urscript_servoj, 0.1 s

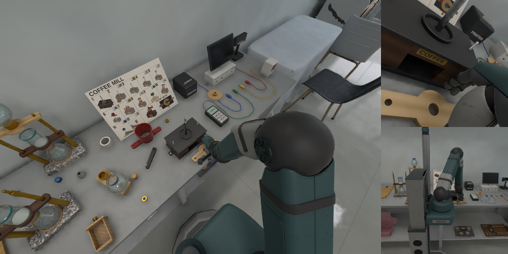R joints -63 38 127 -21 0, 269 435 38, 0 0 -100, 46 89 0, 96, tips 15 -12 123, 21 105 124, 4 105 126. Torso joints 629. Base. Head 50 57. Camera -15 227 788, 35 42 -84, 77 -64 0
servoj([-1.0920, 0.6606, 2.2085, -0.3708, 0.0007])
rq_move(0)
set_thumb([0.015, -0.012, 0.123])
set_index([0.021, 0.105, 0.124])
set_middle([0.004, 0.105, 0.126])
set_torso([0.629])
set_base([0.000, 0.000, 0.0000])
set_head([0.8726, 0.9959])

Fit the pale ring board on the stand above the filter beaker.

servoj([-1.0930, 0.7009, 2.1979, -0.4035, 0.0010])
rq_move(1)
set_base([0.000, 0.000, 0.0004])
